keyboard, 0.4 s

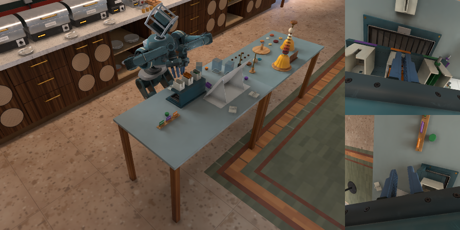R 4 1052 1635, 20 87 -45, -86 38 34, 22. L 53 1155 1843, 0 100 0, 71 1 70, 6. Base. Camera 1362, -2 66 75, 100 2 0

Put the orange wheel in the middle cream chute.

L> d1 f31 x6
